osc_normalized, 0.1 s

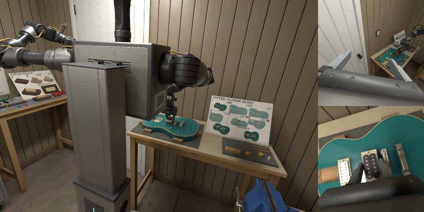R 551 -74 949, 51 2 -86, 3 -100 0, 45. L 346 530 1435, 75 -59 -29, -66 -71 -25, 110. Base. Camera -499 -392 1422, 88 35 -33, 39 -92 6

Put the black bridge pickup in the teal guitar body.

[-0.002, -0.002, -0.016, 0.005, 0.005, 0.000, 0.38, 0.000, 0.000, 0.000, 0.000, 0.000, 0.000, -1.00, 0.000, 0.000, 0.000]
